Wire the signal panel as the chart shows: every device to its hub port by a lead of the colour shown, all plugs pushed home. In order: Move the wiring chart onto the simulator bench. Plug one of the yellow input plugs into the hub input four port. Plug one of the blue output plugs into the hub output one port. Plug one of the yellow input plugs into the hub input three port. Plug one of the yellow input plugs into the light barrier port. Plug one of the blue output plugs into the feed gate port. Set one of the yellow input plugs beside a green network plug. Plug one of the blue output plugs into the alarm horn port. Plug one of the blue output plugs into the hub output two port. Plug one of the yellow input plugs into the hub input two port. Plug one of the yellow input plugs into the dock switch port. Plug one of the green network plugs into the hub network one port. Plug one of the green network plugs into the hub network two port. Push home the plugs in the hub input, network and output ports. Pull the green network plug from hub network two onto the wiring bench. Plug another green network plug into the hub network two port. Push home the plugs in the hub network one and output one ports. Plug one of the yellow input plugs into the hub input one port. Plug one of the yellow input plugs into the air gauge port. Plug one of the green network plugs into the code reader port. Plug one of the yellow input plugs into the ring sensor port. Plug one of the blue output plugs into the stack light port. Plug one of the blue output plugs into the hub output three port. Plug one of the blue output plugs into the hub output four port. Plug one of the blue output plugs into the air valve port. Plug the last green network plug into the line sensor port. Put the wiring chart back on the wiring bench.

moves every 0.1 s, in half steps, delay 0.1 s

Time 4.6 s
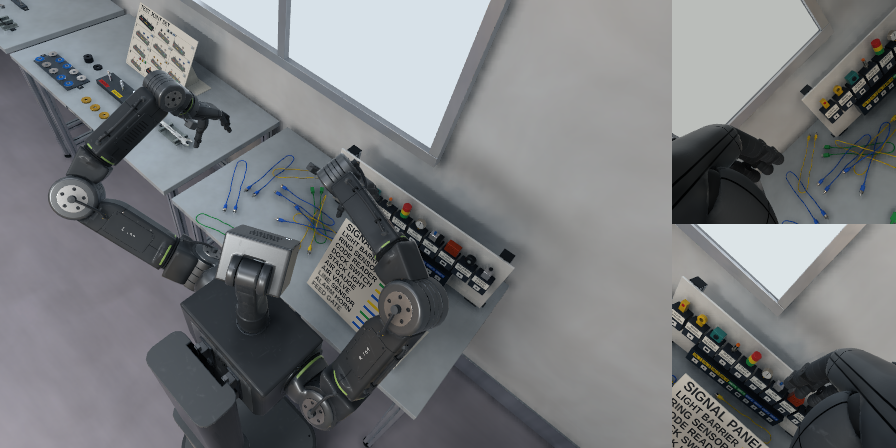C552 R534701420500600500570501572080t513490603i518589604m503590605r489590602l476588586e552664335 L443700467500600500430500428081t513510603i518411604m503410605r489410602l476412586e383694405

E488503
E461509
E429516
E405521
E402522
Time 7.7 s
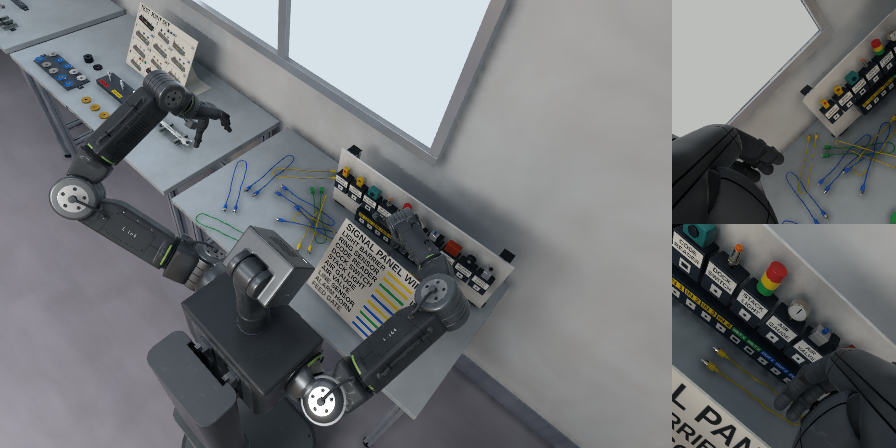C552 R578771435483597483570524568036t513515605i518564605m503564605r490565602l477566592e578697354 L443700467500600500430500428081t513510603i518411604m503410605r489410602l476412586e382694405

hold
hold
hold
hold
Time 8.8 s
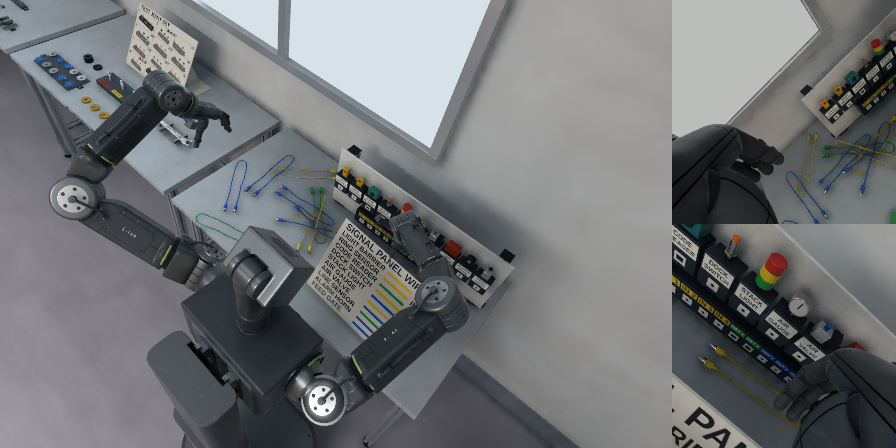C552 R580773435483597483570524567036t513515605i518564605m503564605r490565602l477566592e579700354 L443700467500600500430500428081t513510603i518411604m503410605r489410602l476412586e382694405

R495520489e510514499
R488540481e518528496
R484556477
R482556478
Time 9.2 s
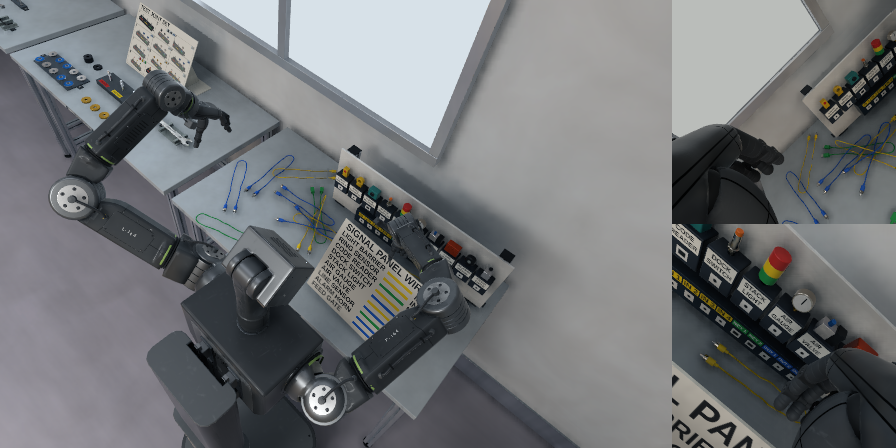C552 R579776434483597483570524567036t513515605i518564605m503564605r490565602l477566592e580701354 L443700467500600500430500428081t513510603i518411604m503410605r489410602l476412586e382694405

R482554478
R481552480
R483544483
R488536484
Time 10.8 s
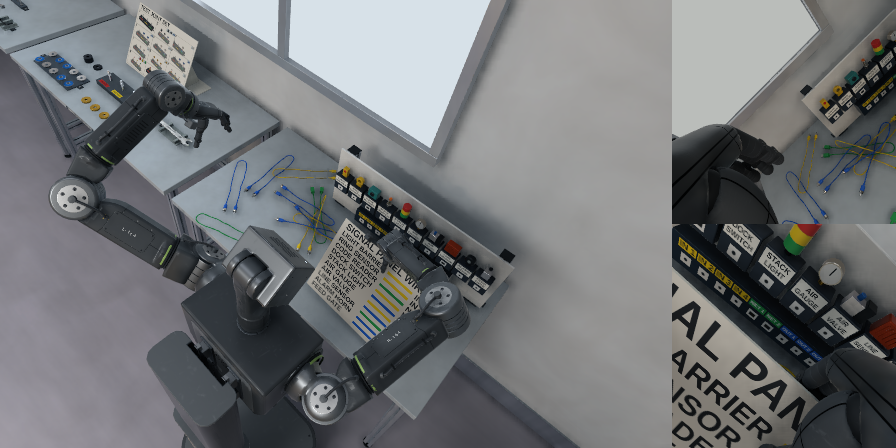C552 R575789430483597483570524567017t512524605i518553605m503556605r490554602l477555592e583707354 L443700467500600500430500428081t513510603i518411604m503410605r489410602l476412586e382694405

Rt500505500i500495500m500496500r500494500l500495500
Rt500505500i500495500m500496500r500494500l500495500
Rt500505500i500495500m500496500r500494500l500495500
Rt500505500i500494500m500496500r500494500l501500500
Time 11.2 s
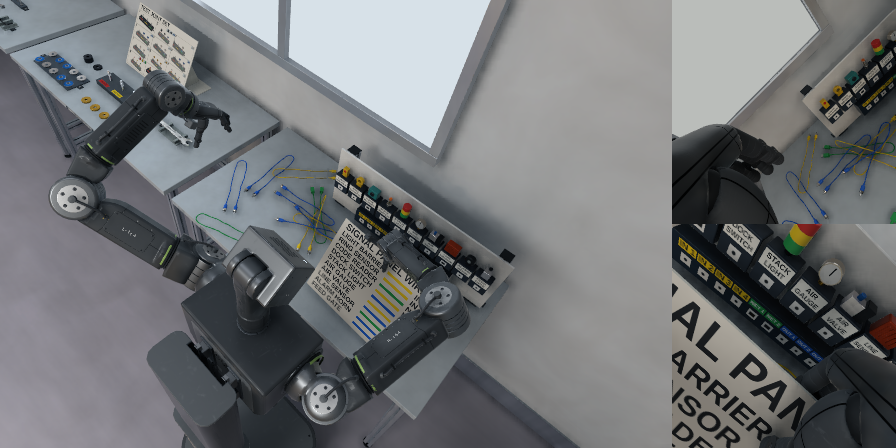C552 R575789430483597483570524567006t513530605i518547606m503551605r489547603l477549592e583707354 L443700467500600500430500428081t513510603i518411604m503410605r489410602l476412586e382694405

Rt500505500i500495500m500496500r500498499l500502500
Rt500500499m500496500
Ri500498499m500495500
Rt500501499m500495500
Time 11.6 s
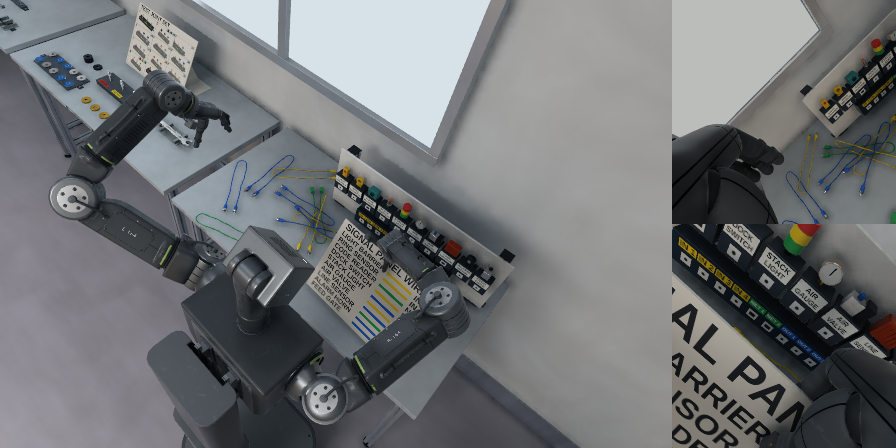C552 R575789430483597483570524567002t512530605i518544606m503546605r489544602l477550592e583707354 L443700467500600500430500428081t513510603i518411604m503410605r489410602l476412586e382694405

Rt502521493i499489496m500498498r500498499l500499500
Rt505537481i498482491m500495495r501497499l501498499
Rt508546469i497476487m501492494r501495498l501497499
Ri497476486
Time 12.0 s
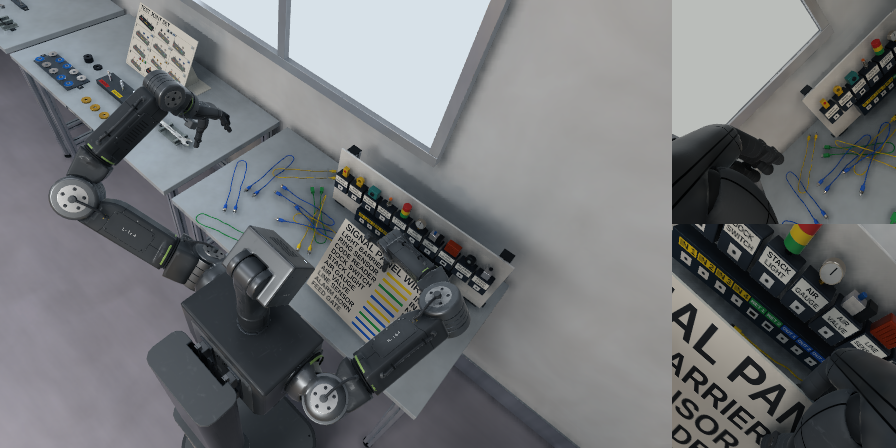C552 R575789430482597483570525567000t513532605i518542605m503543604r490544602l477549591e583707355 L443700467500600500430500428081t513510603i518411604m503410605r489410602l476412586e382694405

Rt507543470r501494497
hold
Rm498491495
hold
hold
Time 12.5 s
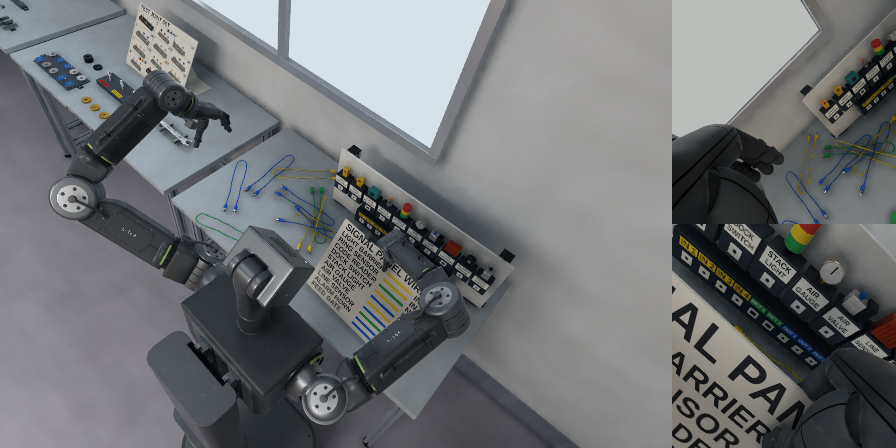C552 R575789430482597482570525567000t513533604i518542605m505543604r490544602l477548591e583707355 L443700467500600500430500428081t513510603i518411604m503410605r489410602l476412586e382694405

hold
hold
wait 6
R500480497
R500462497
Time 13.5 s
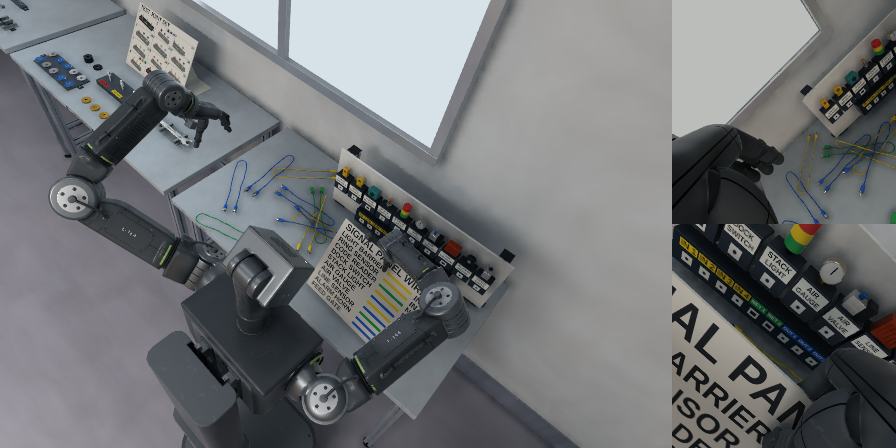C552 R575789430482597483570525567000t512533604i518542605m503543604r490544602l477548591e583707354 L443700467500600500430500428081t513510603i518411604m503410605r489410602l476412586e382694405

R500440497
R500424497t508541471m501491495r501493497
R500408497
R500398497i497473485r500495497
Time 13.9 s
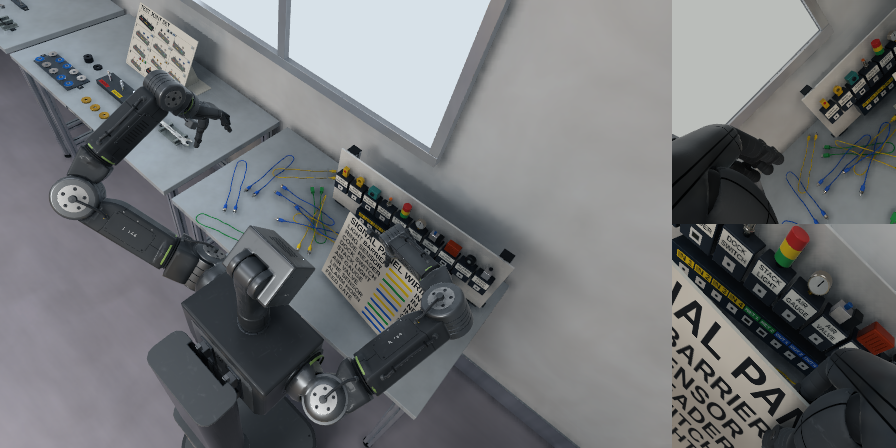C552 R575780430483597483570524567000t513534604i518543606m501542603r490541601l477547591e583704353 L443700467500600500430500428081t513510603i518411604m503410605r489410602l476412586e382694405

R500404497
R499422496
R499448496t505541471i497473484m502494497r501499500
hold
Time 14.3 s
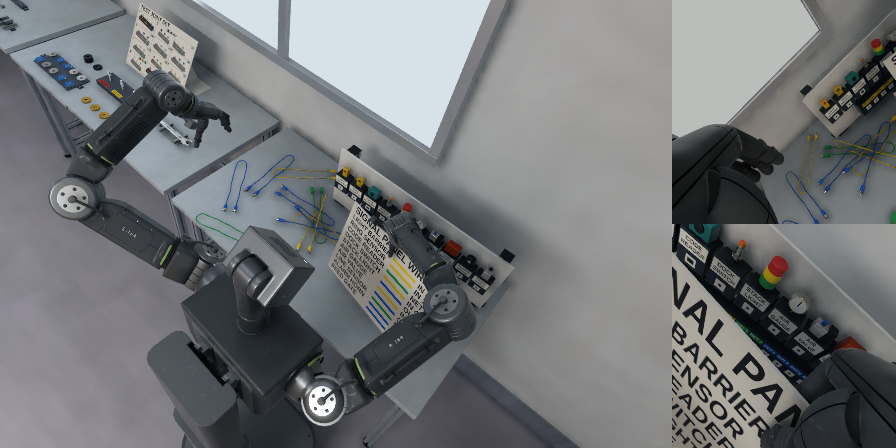C552 R575767430483597483570524567000t514534604i518543606m502542603r490540600l477547591e582699349 L443700467500600500430500428081t513510603i518411604m503410605r489410602l476412586e382694405

R500486497
Rm502493496r500497498
hold
hold
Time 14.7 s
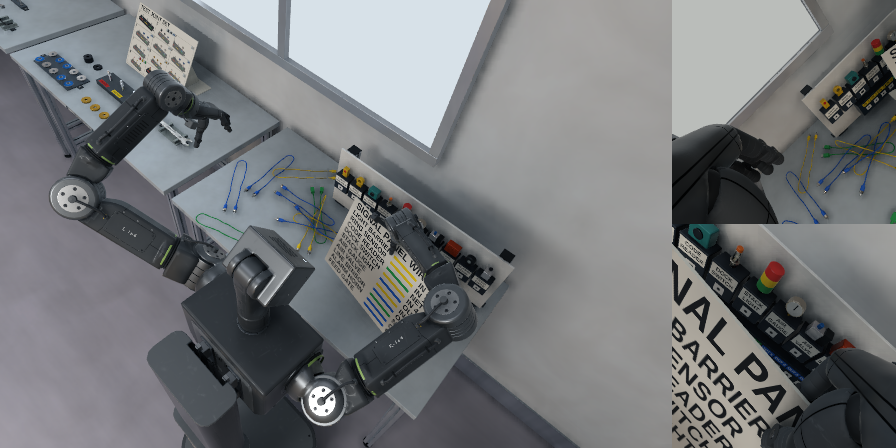C552 R575765430483597483570524567000t514534604i518544606m503542604r490541601l477547591e582698349 L443700467500600500430500428081t513510603i518411604m503410605r489410602l476412586e382694405

Rt504540472
B500502500
B500505500
B500508500
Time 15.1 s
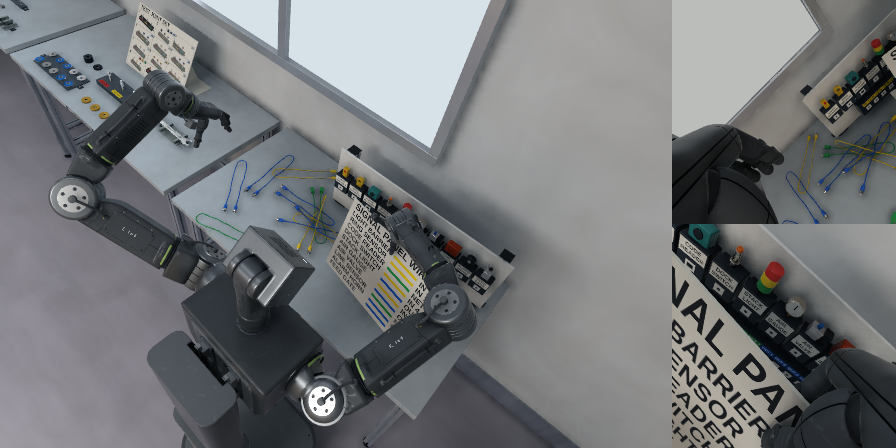C552 R575765430483597483570524567000t514534604i518544606m503542604r490541600l477547591e582698349 L443700467500600500430500428081t513510603i518411604m503410605r489410602l476412586e382694405

B500511500
B500515501
B501519501
B501522500
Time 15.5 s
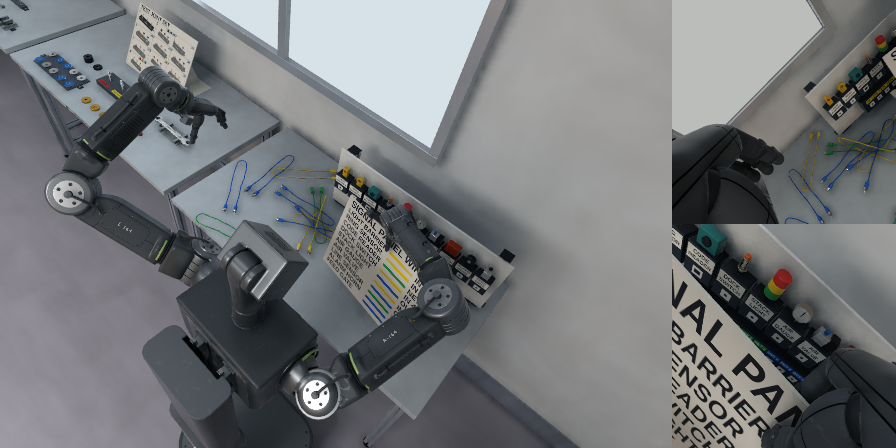C552 R571765434483597483570524568000t514534604i518544606m503542604r490541600l477547591e578698352 L439700471500600500431500428081t513510603i518411604m503410605r489410602l476412586e379694408

B501525500
B500528501
B501532501
B501535501
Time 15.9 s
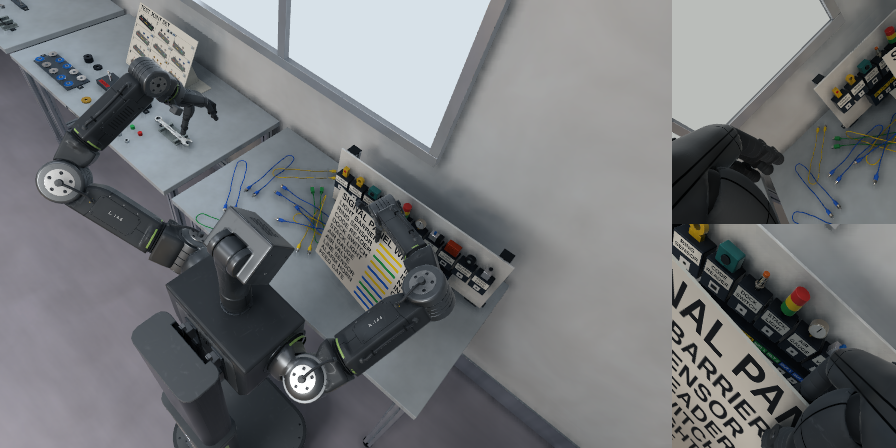C552 R563765442483597483570524568000t514534604i518544606m503542604r490541600l477547591e571698359 L431700479500600500431500428081t513510603i518411604m503410605r489410602l476412586e372694415

B501538501
B500541501
B501544501
Rt503540472i497472483r501498499 B501546501
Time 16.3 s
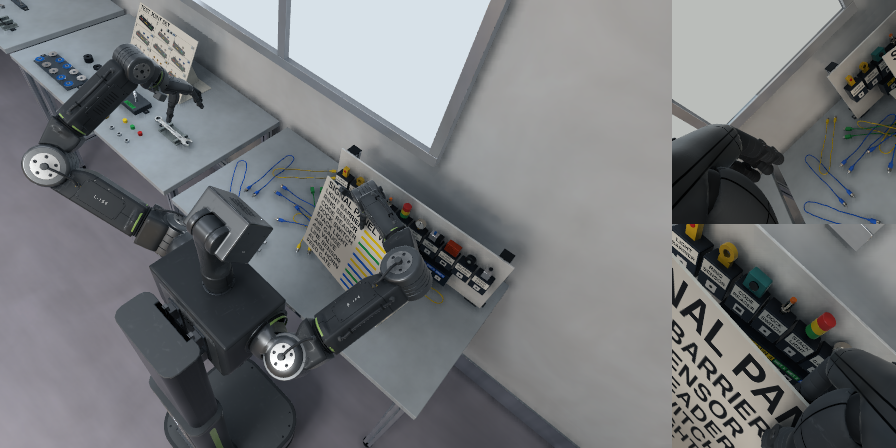C552 R552765453483597483569524568000t514534604i518544606m503542604r490541600l477547591e561698371 L420700490500600500431500428081t513510603i518411604m503410605r489410602l476412586e361694425

B501548501
B501551501
B501554501
B501556501
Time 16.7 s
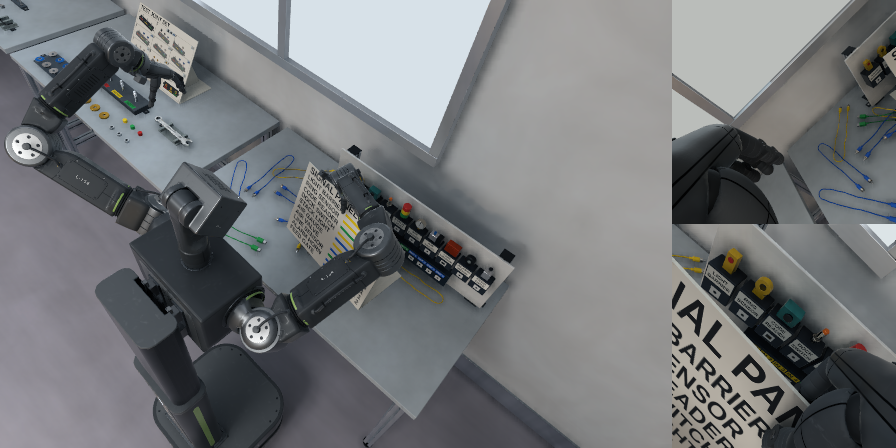C552 R537765468483597483569524568000t513534604i518543606m503543604r490542601l477547591e546698385 L405700504500600500431500428081t513510603i518411604m503410605r489410602l476412586e347694439

B501558501
B502560501
B502562501
B501563502
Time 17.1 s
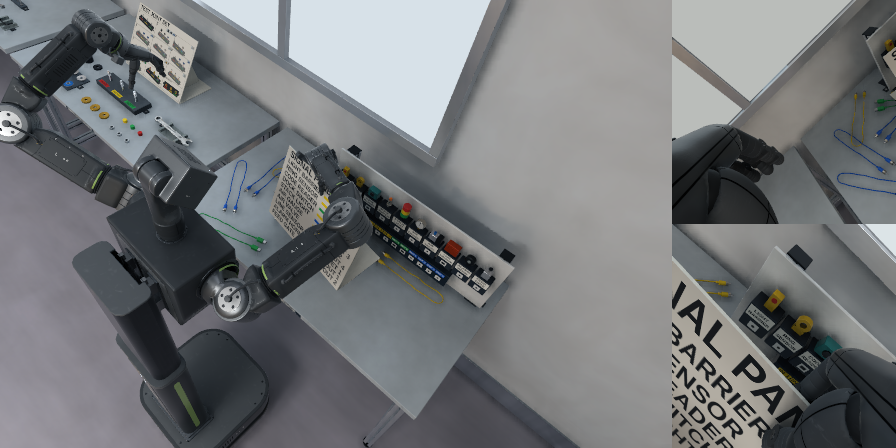C552 R519765485483597483569524568000t513534604i518543606m503543604r490542601l477547591e529698402 L387700521500600500431500427081t513510603i518411604m503410605r489410602l476412586e330694456

B501564502
B501566502
B502567501
B502568501
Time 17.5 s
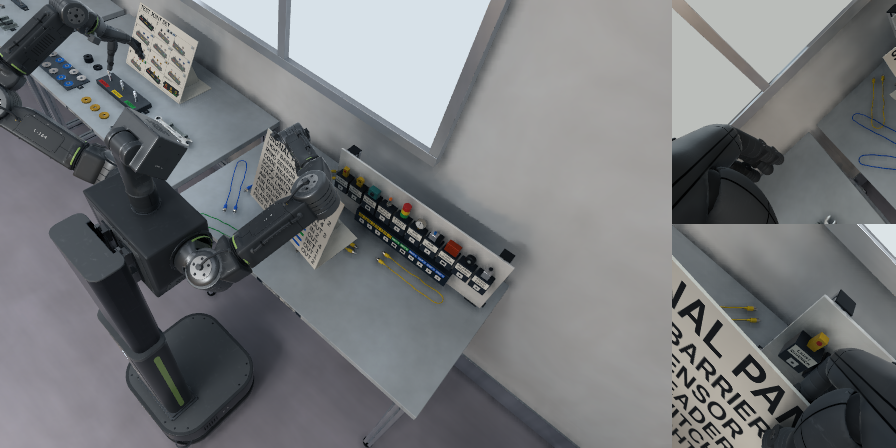C552 R500765505483597483569524569000t513534604i518543606m503543604r490542601l477547591e510698421 L367700540500600500432500427081t513510603i518411604m503410605r489410602l476412586e310694474

B502569501
B501570502
B501570502
B501570502
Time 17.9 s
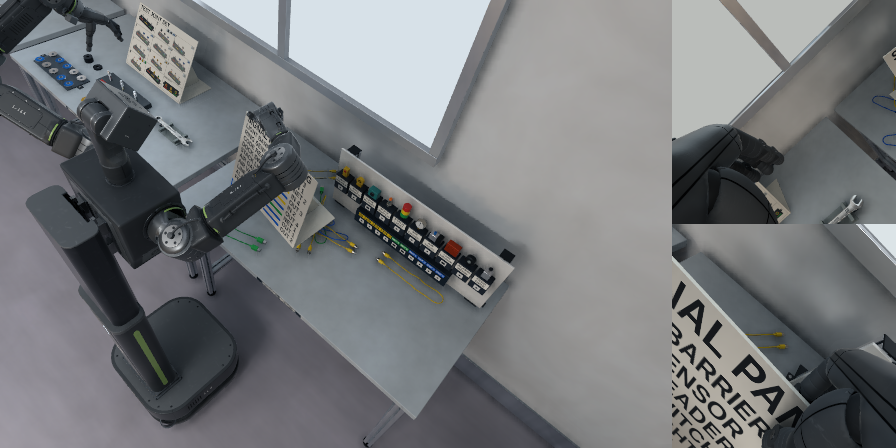C552 R479765525483597483568524569000t513534604i518543606m503543604r490542601l477547591e490698442 L346700560500600500432500427081t513510603i518411604m503410605r489410602l476412586e290694494

Rt503540473 B501570501
B501570501
B502570501
B502570502
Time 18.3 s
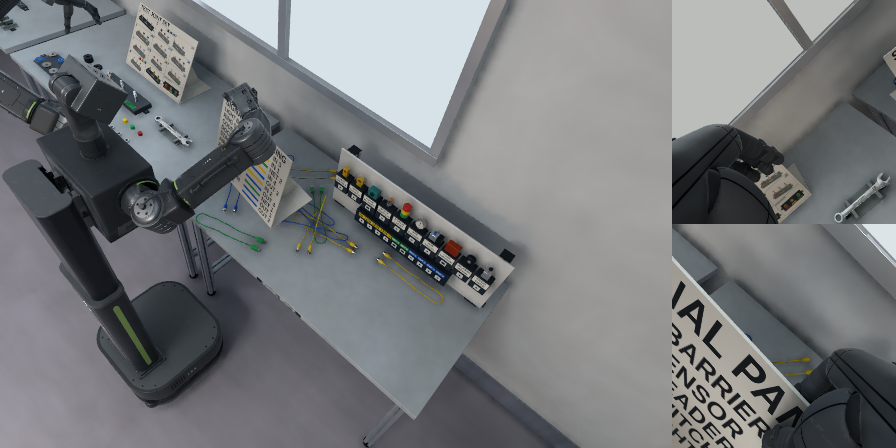C552 R458765546483597483568524569000t513534604i518543606m503543604r490542601l477547591e469698462 L325700580500600500432500426081t513510603i518411604m503410605r489410602l476412586e269694513

B502569502
B501568502
B501567501
B501566501
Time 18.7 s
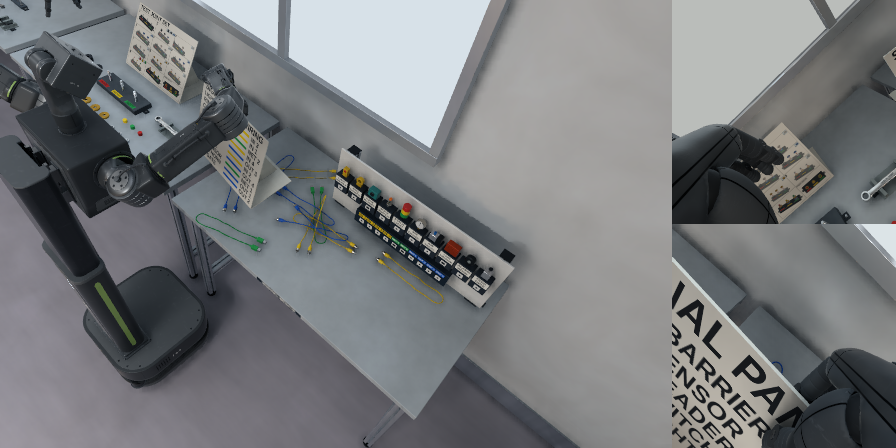C552 R437765566483597483568524569000t513534604i518543606m503543604r490542601l477547591e449698482 L304700600500600500433500426081t513510603i518411604m503410605r489410602l476412586e248694533

B502565501
B502563502
B501561502
B501560501
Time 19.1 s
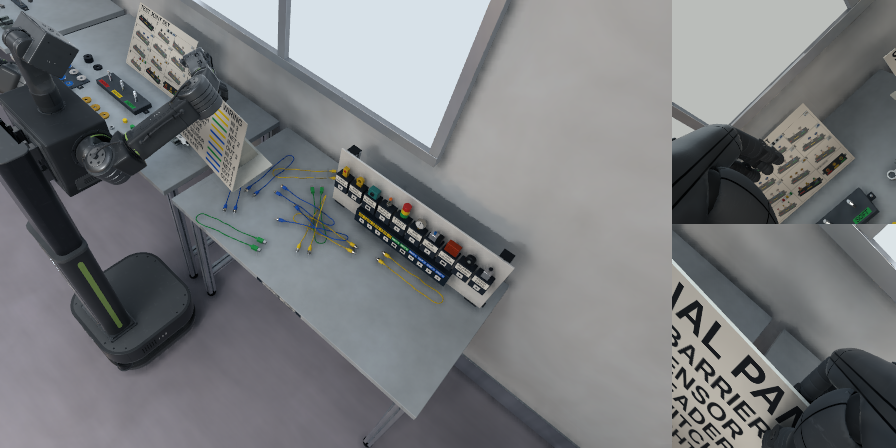C552 R417765585483597483568524570000t513534604i518543606m503543604r490542601l477547591e429698501 L284700618500600500433500426081t513510603i518411604m503410605r489410602l476412586e228694551

B501558501
R500496494 B501556501
B501554501
B501552501
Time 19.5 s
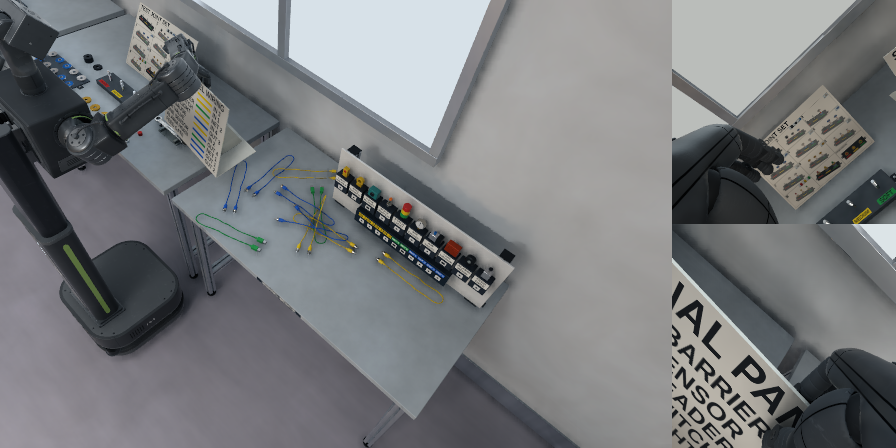C552 R399765601483597483567524570000t513534604i518543606m503543604r490542601l477547591e411698518 L266700634500600500433500426081t513510603i518411604m503410605r489410602l476412586e210694567

B501549501
Rt502540473i497472483 B501546501
B501543501
B501541501
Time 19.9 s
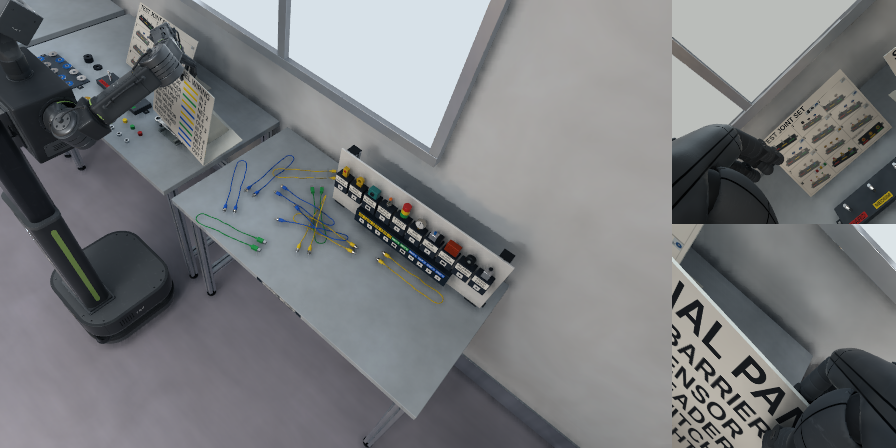C552 R385765615483597482567524570000t513534604i518543606m503543604r490542601l477547591e397698533 L251700648500600500433500425081t513510603i518411604m503410605r489410602l476412586e195694581

B501538501
B501535501
B501531501
B501529501
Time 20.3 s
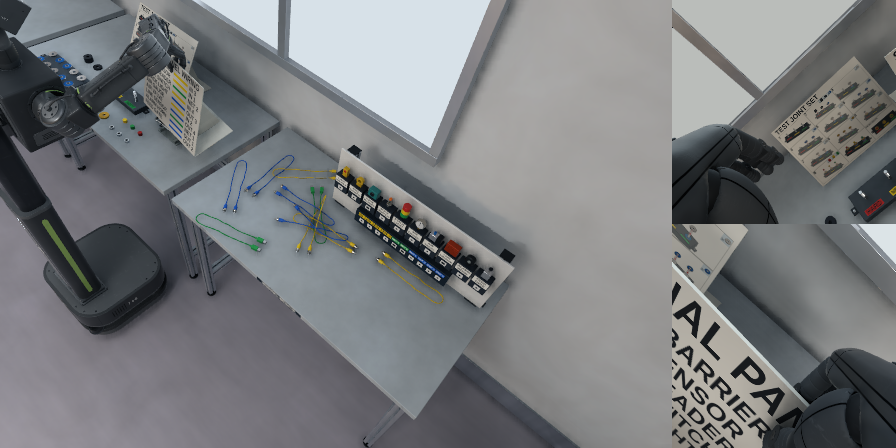C552 R373765626484597482567524570000t512534604i518543606m503543604r490542601l477547591e385698544 L239700658500600500434500425081t513510603i518411604m503410605r489410602l476412586e183694591

B500525500
B500522500
B500519500
B501516501
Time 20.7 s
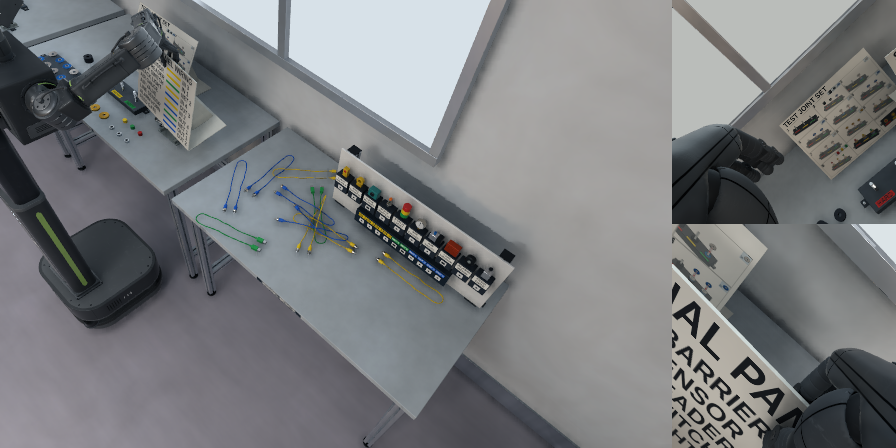C552 R366765633483597482567524570000t512534604i518543606m503543604r490542601l477547591e377698551 L232700665500600500434500425081t513510603i518411604m503410605r489410602l476412586e175694599

B501512501
B500508500
B500504500
B502501500
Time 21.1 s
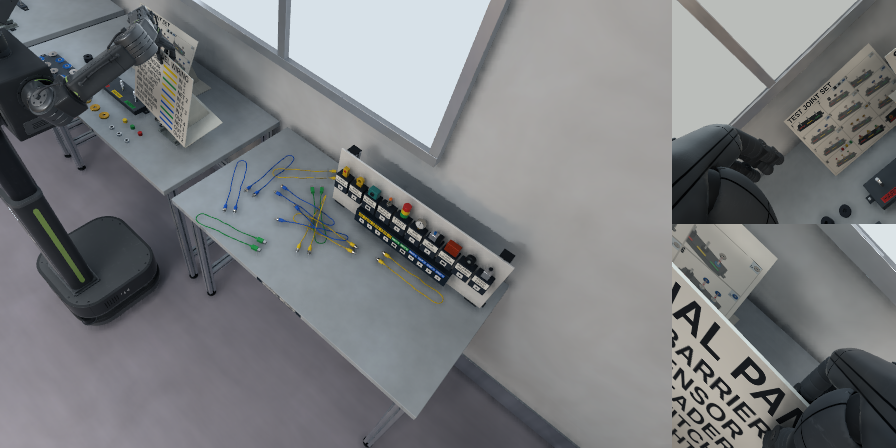C552 R362765636484597482567524570000t512534604i518543606m503543604r490542601l477547591e373698555 L229700668500600499434500425081t513510603i518411604m503410605r489410602l476412586e171694602

B512500500
B525500500
B537500500
B542500500
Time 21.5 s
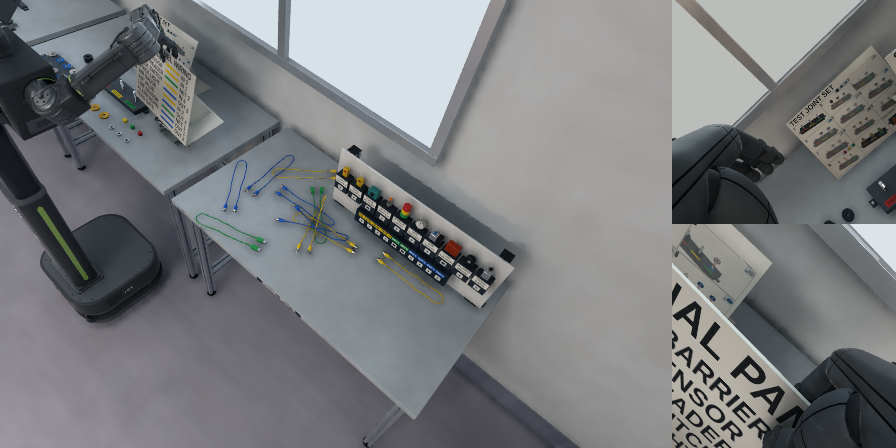C552 R366764640484597483567523571000t512534604i518543606m503543604r490542601l477547591e376698559 L232699671500600500434501425081t513510603i518411604m503410605r489410602l476412586e174694606

B540500500
B532500500
B517500500
hold
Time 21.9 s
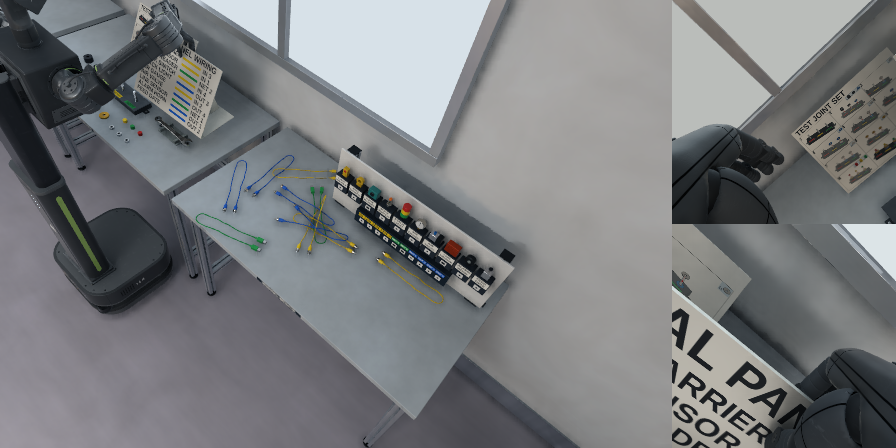C552 R378766654483597482566525570000t510533604i518542605m503544604r490546602l477550592e386698571 L244701686499600499434499425081t513510603i518411604m503410605r489410602l476412586e185694618

hold
Rt506540473i497474484m502490494r500492496l500496499
hold
Rt506540474m500492496
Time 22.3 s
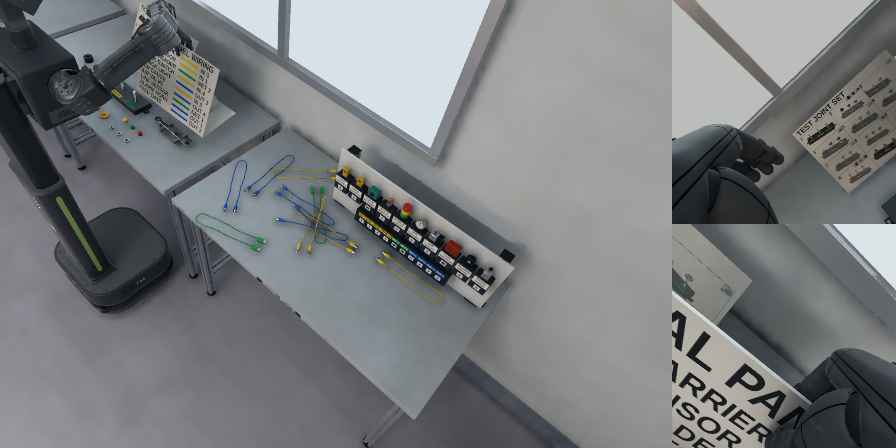C552 R375764651484597483567524571000t510533604i518542605m506544604r489546602l477549591e387697571 L241700683500600500434500425081t513510603i518411604m503410605r489410602l476412586e185694618

Rm497497499r501493497
hold
R496494493502502499500i497475485m499493497l501496499
hold
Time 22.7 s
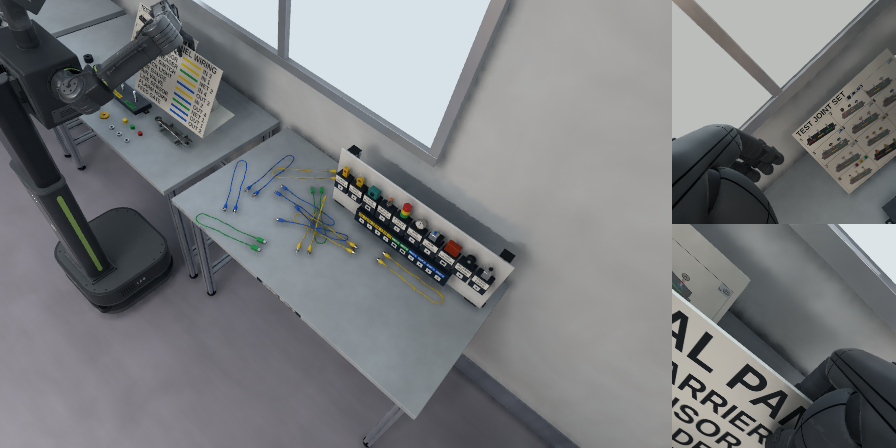C552 R377765653483597482566525571000t510533604i518541605m505544605r488546602l476550592e387698572 L243700684500600500434500425081t513510603i518411604m503410605r489410602l476412586e185694619

hold
Rt508540474m500492496
hold
hold
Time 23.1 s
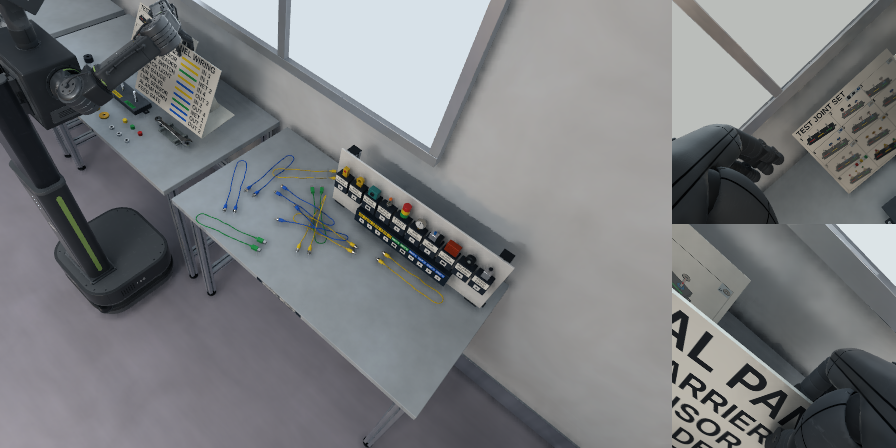C552 R376765652483597482567524570000t510533604i518541605m504544605r488546602l477549592e387698572 L243700684500600500434500425081t513510603i518411604m503410605r489410602l476412586e185694619

R542498490500496500500
R582500484500490500500
R620504480502484499500
R638506475502482499500e541536459
